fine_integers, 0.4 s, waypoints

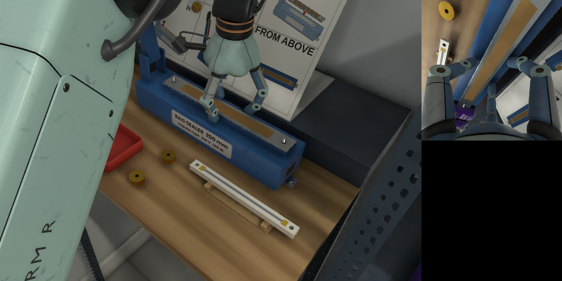R 580 -38 85, 0 -1 -100, 91 -41 0, 63, tips 0 -39 146, 34 19 147, -34 20 146. Base. Camera 48 -141 517, 70 17 -70, 28 -96 4
57984,-3751,8501,26324,17082,-74,6255,0,-3927,14619,3410,1940,14657,-3414,1952,14629,0,0,0

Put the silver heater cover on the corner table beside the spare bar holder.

57978,-3751,8506,26327,17083,-75,4586,0,-3198,14554,2532,1437,14610,-2587,1449,14582,-5,7,3
